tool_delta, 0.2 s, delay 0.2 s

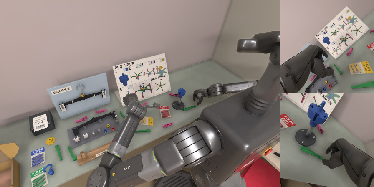R 412 857 837, -1 100 0, -35 0 94, 12, tips 15 28 125, 15 66 125, 6 44 75, -10 40 66, -21 39 60. L -30 706 651, -7 94 33, 21 34 -92, 32, tips 15 -15 125, 15 -79 125, 6 -44 74, -10 -40 66, -21 -39 59. Base. Camera 1709, 1 68 73, 100 -1 0

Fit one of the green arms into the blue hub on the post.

R500500503500499500499t500500500i499500500m500500499r500499500l500500500 L500500500500500500499t500500500m500500500r500500500l500500500 B500500500
